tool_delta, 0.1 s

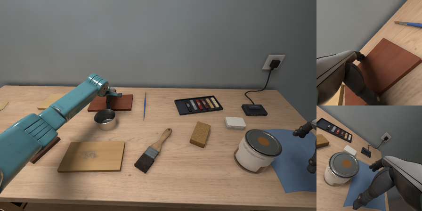R 408 367 232, 0 100 0, 37 0 93, 96, tips 15 -12 123, 21 106 124, 4 106 125. L -250 528 611, -8 100 0, 5 0 -100, 96, tips 15 28 113, 21 -121 115, 4 -122 116. Base. Head 22 41. Camera 532, 0 66 75, 100 0 0

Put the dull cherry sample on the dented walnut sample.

Rt500500500 L500500500500500500500t500490506i500504503m500512508 B500500500
